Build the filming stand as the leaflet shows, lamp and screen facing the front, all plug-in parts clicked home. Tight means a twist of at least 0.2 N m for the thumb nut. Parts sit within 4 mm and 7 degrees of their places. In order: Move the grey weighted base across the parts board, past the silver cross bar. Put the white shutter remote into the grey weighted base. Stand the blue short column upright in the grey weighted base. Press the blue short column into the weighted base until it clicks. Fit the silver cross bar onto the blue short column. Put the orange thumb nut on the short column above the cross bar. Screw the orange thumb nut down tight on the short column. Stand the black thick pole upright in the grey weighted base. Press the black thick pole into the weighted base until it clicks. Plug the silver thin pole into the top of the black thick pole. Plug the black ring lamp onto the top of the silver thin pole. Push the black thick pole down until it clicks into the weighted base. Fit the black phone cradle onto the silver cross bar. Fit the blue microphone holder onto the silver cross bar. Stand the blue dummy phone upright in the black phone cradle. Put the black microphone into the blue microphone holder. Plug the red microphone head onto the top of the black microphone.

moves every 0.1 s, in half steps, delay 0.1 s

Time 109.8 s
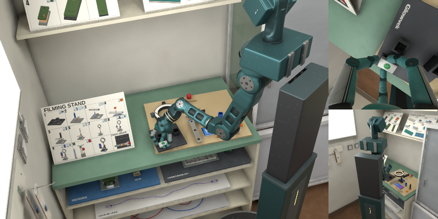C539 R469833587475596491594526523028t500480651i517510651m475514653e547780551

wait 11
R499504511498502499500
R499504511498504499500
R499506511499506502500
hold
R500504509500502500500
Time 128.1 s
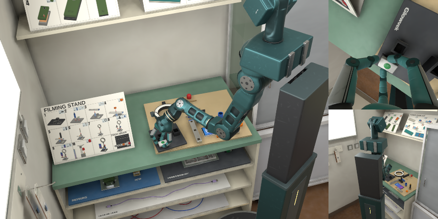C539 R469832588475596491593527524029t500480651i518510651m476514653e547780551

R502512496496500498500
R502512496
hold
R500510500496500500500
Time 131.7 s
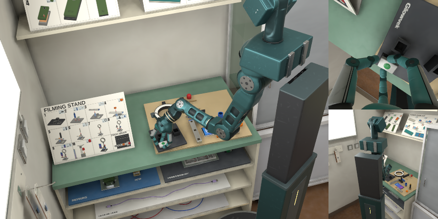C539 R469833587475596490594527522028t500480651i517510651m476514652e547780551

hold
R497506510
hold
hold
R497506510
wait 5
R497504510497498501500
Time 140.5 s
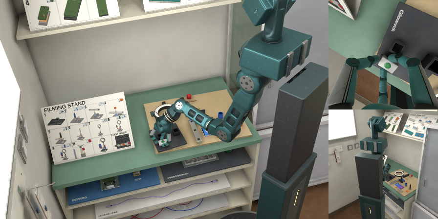C539 R469832589477597499595523521029t500480651i520511652m477513652e548781549

R501500489508490502500
R502502487511488501500
R503502490511490501500
R501500494508492502500
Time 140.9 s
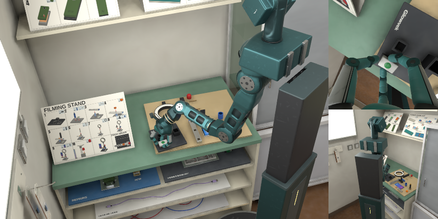C539 R469832587477597503593521529029t500480651i520512652m477513652e549781547

hold
hold
hold
hold
hold
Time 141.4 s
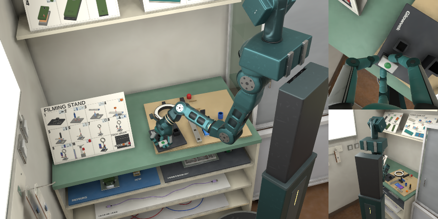C539 R469832586476597505592521532029t500480651i520512652m477513652e550781546

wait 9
R500502500
R500502500501500498500
R500504500
R500504500499500497500
R500504500499500497500
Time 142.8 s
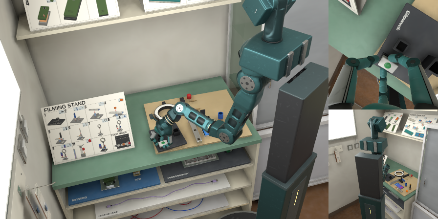C539 R469832586476597505593521532029t500480651i520512652m477513652e550781546

hold
R500502500501500498500
R498502499
hold
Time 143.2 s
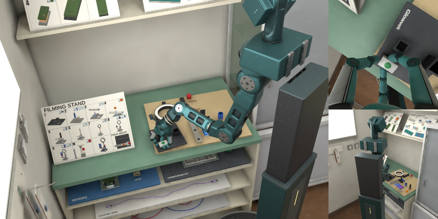C539 R469833586478597505593519532029t500480651i521512652m478513652e549781547

R499502497499500502500
R501502498498500504500
R500502500497500505500
R502504501498500508500
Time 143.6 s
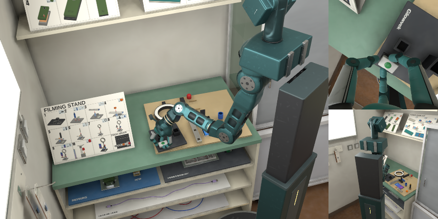C539 R469833586477597505593520532029t500480651i521512652m479512651e549781547

R502504501498498508500
R502504501497500505500
R501504503498500504500
hold
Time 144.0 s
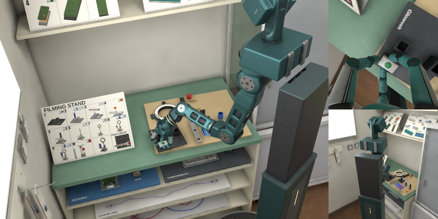C539 R469833586473596503591525532029t500480651i521512652m479512651e551782546

hold
hold
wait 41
R500502500500498500500
hold
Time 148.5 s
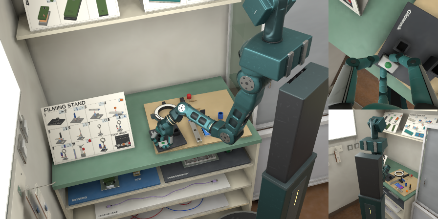C539 R469833586472596503591526532029t500480651i521512652m479512651e551782546

R501502498500496500500
R501500498501494498500
hold
R500500500500496500500
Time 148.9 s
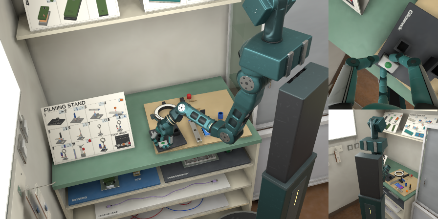C539 R469833586472596502590526534029t500480651i522513652m480512651e551781547

hold
hold
hold
hold
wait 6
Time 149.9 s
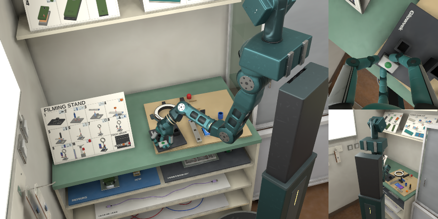C539 R469833586472596501590526536029t500480651i522512652m479512651e550781547

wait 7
Rt500499500i495497498m504498499
Rt500495501i499499499m500500499
Rt500491502i503502500m496503501
Rt500490501i505503500m494503501
Rm494504502
Rt500497500m493504502
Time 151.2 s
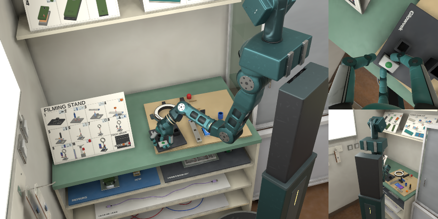C539 R469833586472596501590526536040t500471652i525515652m478513651e550781547

Rm493504502
Rm493504502
Rm499500500
hold
Rm501499500
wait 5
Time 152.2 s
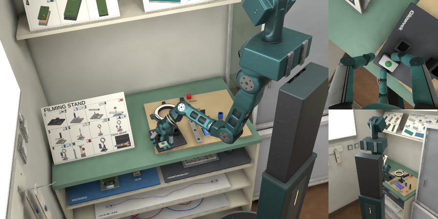C539 R469833586472596502590526536045t500469652i526515652m473516653e550781547

R500494500
R502486501
R506474505499502497500
R513464513500506496500t500502500i498499500m503498500
R528456529498514495500t500501500m503498499
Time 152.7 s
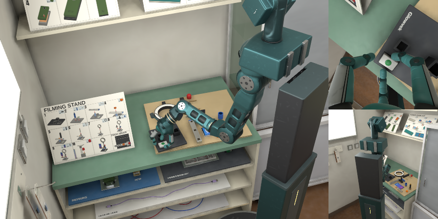C539 R470830586473596501590525535046t500469652i527515652m473516653e550781547

R542456545497520492500t500505499i494496498m507496498
R553462564497526487500t500501500i500500501m501500500
R557470575498530486500t500503499i497498499m504498499
R558478582496532485500t500500501i500500501m499501501
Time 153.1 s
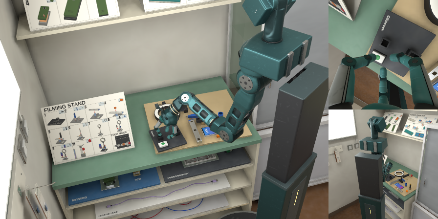C539 R478822595478598503595520523037t500472652i523513652m478513652e551781549

R557484584496530485500t500501500i497498499m502499499
R556484586496530485500t500504499i494496498m506497498
R557482584498530486500t500500501i501500500m499501500
R559480583498532486500t500499501m497502501
